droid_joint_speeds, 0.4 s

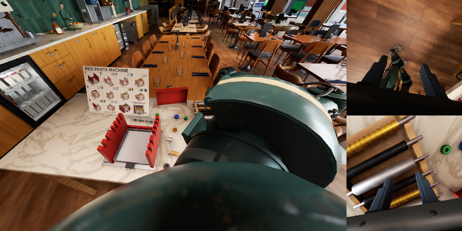R joints 106 126 -113 104 -96 79 45, 182 -598 115, 10 6 -99, 91 39 11, 43. L joints 103 105 -89 130 -83 102 -99, 262 422 261, 0 -1 -100, 82 -58 0, 61. Torso joints 491. Base. Head -55 46. Camera 75 -66 570, 40 -57 -72, -82 -57 0

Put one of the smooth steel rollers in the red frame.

[0.03, 0.04, 0.00, -0.10, 0.01, 0.04, 0.63, 0.61, 0.00, 0.00, 0.00, 0.00, 0.00, 0.00, 0.00, 0.44, 0.000, 0.000, 0.000, 0.000, 0.00, 0.00]
